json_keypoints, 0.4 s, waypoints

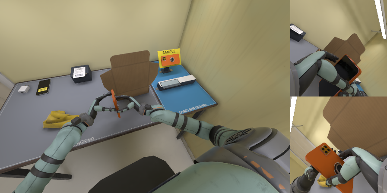R 439 -59 135, 13 99 0, 99 -13 0, 69, tips 12 0 104, 17 81 106, 3 82 105. L 441 -41 170, -11 -99 1, -99 11 -1, 81, tips 13 10 103, 18 -89 104, 3 -90 105. Base. Camera 114 -36 574, 56 -30 -77, -43 -90 4
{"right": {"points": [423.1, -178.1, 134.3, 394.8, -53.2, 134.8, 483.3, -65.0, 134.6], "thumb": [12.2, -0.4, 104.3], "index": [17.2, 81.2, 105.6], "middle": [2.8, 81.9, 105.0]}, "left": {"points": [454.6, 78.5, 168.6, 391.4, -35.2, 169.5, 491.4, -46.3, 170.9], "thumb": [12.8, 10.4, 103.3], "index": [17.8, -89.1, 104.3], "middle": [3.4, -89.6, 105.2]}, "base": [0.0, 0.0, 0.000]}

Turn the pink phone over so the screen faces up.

{"right": {"points": [423.2, -177.9, 134.7, 402.2, -54.0, 135.2, 475.9, -63.8, 135.0], "thumb": [14.5, 23.5, 103.4], "index": [17.1, 66.0, 106.6], "middle": [3.2, 72.8, 104.9]}, "left": {"points": [453.4, 71.8, 168.8, 390.3, -42.0, 169.7, 490.3, -53.0, 171.0], "thumb": [12.7, 10.3, 103.3], "middle": [3.4, -89.5, 105.3]}, "base": [0.0, 0.1, 0.000]}
